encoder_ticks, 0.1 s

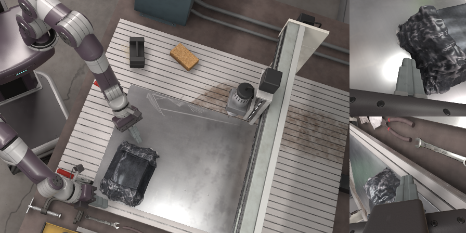R joints -20 77 11 27 50 30 6, 706 140 27, 47 58 -66, -18 -68 -72, 0. L joints 23 16 58 81 -24 -22 -166, 543 354 28, 70 13 -70, 18 -98 0, 0. Torso joints 631. Camera 973 83 1563, -27 26 -93, 47 88 11
1819,2924,2178,2353,2615,2393,2116,0,2306,2234,2710,2967,1775,1798,159,0,631

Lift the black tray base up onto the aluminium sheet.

1808,2903,2209,2361,2635,2374,2099,0,2288,2240,2717,2951,1805,1804,143,0,631
